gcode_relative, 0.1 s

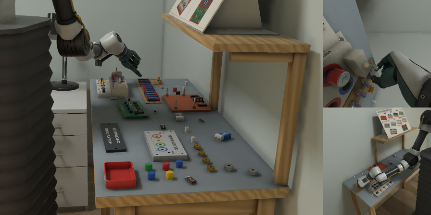R 569 -372 40, 17 -67 -72, 96 28 -4, 5, tips 15 32 124, 15 62 125, 6 43 74, -10 40 66, -22 39 60. Base. Camera -1236 -644 474, 95 9 -31, 10 -99 4

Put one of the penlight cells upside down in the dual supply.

G91 G1 X0.9 Y0.3 Z-5.9 A0.0 B0.0 C0.0 S5.8
